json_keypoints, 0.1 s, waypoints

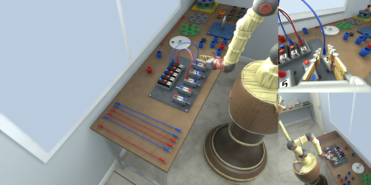R 430 -224 955, 60 -63 -49, -71 -70 3, 23. Base. Camera 404 933 2012, 27 -57 -78, -95 -30 -11
{"arm": {"points": [357.9, -148.6, 1013.2, 445.7, -208.9, 953.9, 415.0, -239.3, 955.2]}, "base": [0.0, 0.0, 0.000]}

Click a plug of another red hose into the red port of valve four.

{"arm": {"points": [356.7, -134.4, 1041.2, 444.3, -194.8, 981.5, 413.5, -225.2, 982.7]}, "base": [0.7, -0.3, 0.000]}
